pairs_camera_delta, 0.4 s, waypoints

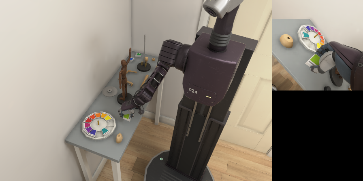R -52 145 1254, 0 70 71, -99 -12 12, 37, tips 13 14 105, 20 64 105, 5 64 105, -8 36 47, -18 35 43. Base. Camera 1042, 0 -72 -69

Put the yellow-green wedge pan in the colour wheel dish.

position x=-62 y=+9 z=+4 rotation rx=-2.4 ry=-7.8 rz=-7.8 grip=-15 thumb thumb_x=+2 thumb_y=+18 thumb_z=-4 index index_x=-1 index_y=-10 index_z=-2 middle middle_x=+0 middle_y=-10 middle_z=-3 ring ring_x=+0 ring_y=-1 ring_z=+0 little little_x=+0 little_y=+0 little_z=+0 | base forward=+0 left=+0 turn_left=+0.0
